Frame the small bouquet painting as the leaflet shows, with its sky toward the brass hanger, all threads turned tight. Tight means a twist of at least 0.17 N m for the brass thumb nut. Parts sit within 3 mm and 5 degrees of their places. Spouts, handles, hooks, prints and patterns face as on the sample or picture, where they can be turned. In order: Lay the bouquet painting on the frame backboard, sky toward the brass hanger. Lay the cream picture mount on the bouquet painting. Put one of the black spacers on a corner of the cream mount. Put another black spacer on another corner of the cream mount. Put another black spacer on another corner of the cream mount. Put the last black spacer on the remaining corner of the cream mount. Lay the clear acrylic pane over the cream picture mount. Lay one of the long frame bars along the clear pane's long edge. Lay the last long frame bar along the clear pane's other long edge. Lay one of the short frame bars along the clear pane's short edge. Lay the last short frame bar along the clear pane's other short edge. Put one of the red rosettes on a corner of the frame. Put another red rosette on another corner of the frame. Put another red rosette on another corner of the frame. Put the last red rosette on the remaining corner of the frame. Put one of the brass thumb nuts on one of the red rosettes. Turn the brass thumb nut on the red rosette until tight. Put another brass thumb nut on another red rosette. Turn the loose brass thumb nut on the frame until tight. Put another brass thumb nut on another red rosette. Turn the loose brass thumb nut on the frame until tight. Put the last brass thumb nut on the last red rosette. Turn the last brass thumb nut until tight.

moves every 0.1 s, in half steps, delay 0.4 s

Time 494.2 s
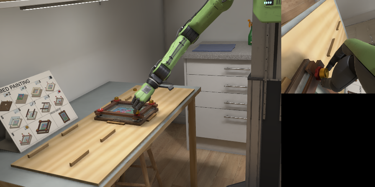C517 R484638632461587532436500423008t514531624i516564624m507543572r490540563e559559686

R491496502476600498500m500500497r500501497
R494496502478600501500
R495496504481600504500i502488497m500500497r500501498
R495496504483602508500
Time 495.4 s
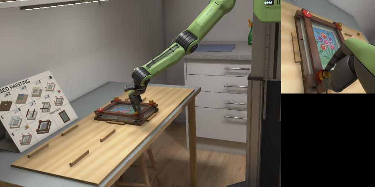C517 R484638632509600503472500596009t512530624i516563625m507544563r490542556e547559638

R494500502500500500500
hold
R495498504
R495498504502486499500t503509498i501494499
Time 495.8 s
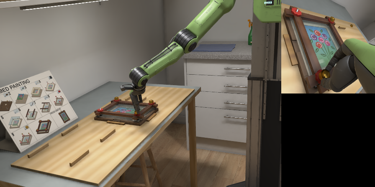C517 R485638632508600502476500597009t514530624i515563624m507545562r490543556e547558637

R494498502502462493500t499500500i500499500
R494498502503436490500t500499500i500502500
R496500501504414489500t500498500i500503500
R500502500509400488500
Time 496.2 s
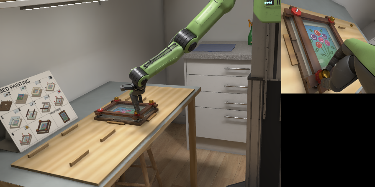C517 R485638632508600503473499596009t515530624i515563625m507545562r490543556e547559638

R500502497512396489500i500501500
R502502493516398491500t499501499i500499500
R502504493518398494500t499501499
R504504495520398497500
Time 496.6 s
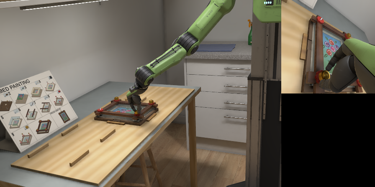C517 R484637633512598513425500566015t515526625i515566625m507545562r490543556e553565654

R506504495521400502500
R509502496522402506500t500499500m500500501r500500501
R510504497522402509500i500501500m500499502r500499502
R508504501521402514500i500502500m500499505r500498505
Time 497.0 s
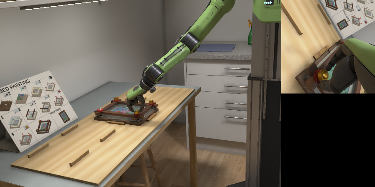C517 R484637632499595532400500497014t514527624i515565625m507545562r490543556e557565670

R511504504516402518500m500499506
R509504506514404522500r500499504
R509506508512406526500i500501500m499500505r500499504
R506506508507412532500m499499503r500499504
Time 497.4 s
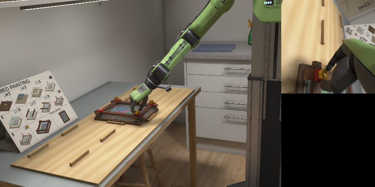C517 R484637632466587535428500430014t514526624i515566625m507544564r490542558e558560684

R506506508500418537500t501499501m500499503r500500504
R506504508498442531500m500500502
R505500504498472517500m500500502
hold
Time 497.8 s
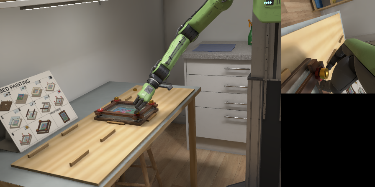C517 R485638632434575507490500400015t514526624i515568625m506543571r490540563e559555692

R500498500500500500500i500500501m500501502
hold
Rt500507499i500496500
Ri500494500
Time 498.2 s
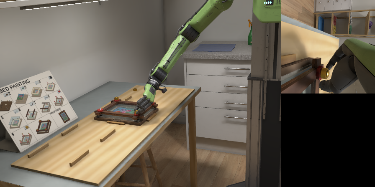C517 R485638633425564486517500402016t515525625i515568625m506543573r490541566e560556692

R500500497500502500500t500506500i500494500
R500500500502502499500t500504500i500499499
R499500498501510494500t500501500i500495499
R497498500501522484500t501508497i501489497m500500498r500500499
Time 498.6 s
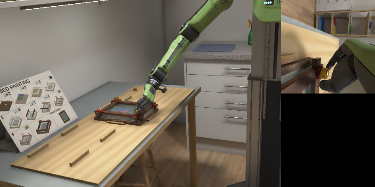C517 R485638633425564487517500401012t515529624i515567626m506544574r490541566e560556693

R495498494501542474500t502513495i503482495m500500497r500500497
R494496492499566468500t502516495i503480494m500500497
R494496492493584468500m500500497r500500497
R492496493491592472500m500500497r500500497
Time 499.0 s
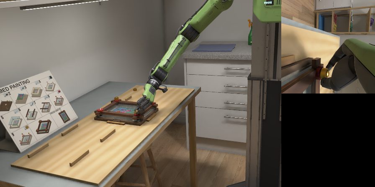C517 R485638633428569493509500400009t515531624i515566626m506544574r490541566e559555693

R492496496488598477500i503483494m500500497
R492496499483600480500t501516495m500500497r500500497
R490498500481600484500
R491498502479598488500i502483495m500500497r500501497
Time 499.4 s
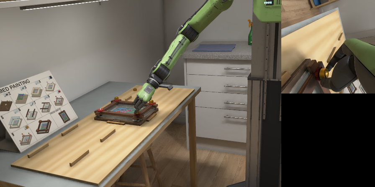C517 R485638632451584525453500412008t516531624i515564625m507544570r490541562e559557689

R492496503477598492500
R494496505478600497500i502484495m500500497r500501498
R494498505478600501500
R495498506481600504500m500501498r500501499
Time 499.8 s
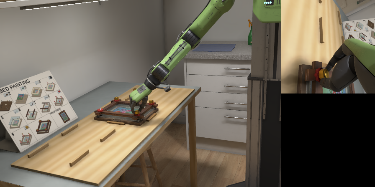C517 R484638632487593536406500467009t515530624i516563625m507544567r490541559e558564676

R498498507483600508500
R498498507487600510500
R498498507491598512500
R499498506492596513500
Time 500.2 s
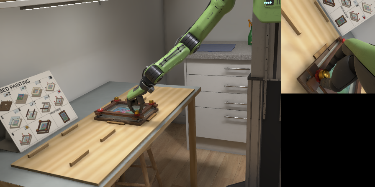C517 R484638632509597520408500540009t514530624i515563625m507545564r490542557e555566661

R498498504494578512500
R498498504498542507500
hold
R498498504
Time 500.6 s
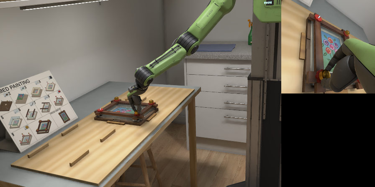C517 R484638632510599505459500591009t513530624i515563625m507545563r490543556e549561643

hold
R497498502502490499500t503511497i502491497
R497500502502468496500t500502500i500498500
R497500502504442492500t499499500i500501500
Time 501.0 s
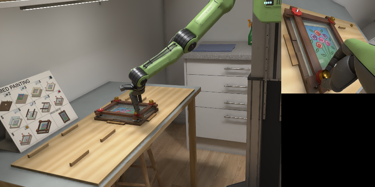C517 R484638632508600502477500597009t513530624i515563625m507545563r490543556e547558637

R496498501504418489500t499498500i500503500
R499500498509402488500t499497500i500504500
R502502499512398489500t499498499i500504500
R502502496514398492500
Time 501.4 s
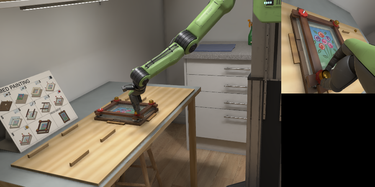C517 R484637632510599506456500590011t514528625i515564626m507545563r490543556e549562644

R502502493518398494500t501499500m500499504r500499503
R504502492520400497500m500498507r500498506
R507504492523400500500m500498508r500498507
R508504497524402505500m499500506r500499506
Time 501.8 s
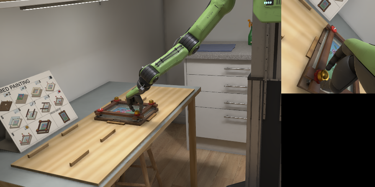C517 R484637633508597522407500537016t513525624i515568625m507545563r490543556e555566662

R509504498522402509500m499500504
R510504500520402513500r500500502
R511504502518402517500t501501500m500500502
R508504504514404522500r500500501
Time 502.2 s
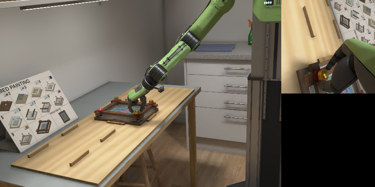C517 R484637632486592537407500464016t514524625i515568625m507543571r490540563e558564676

R508504507512406526500
R509506508508410531500
R507506510503418538500
R506504508498436534500
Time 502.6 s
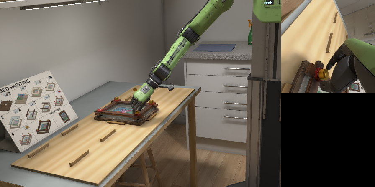C517 R485638632450583525455500411016t515525625i515569625m506543574r490540565e559557689

R505500504497466520500
hold
hold
R500498500500500500500
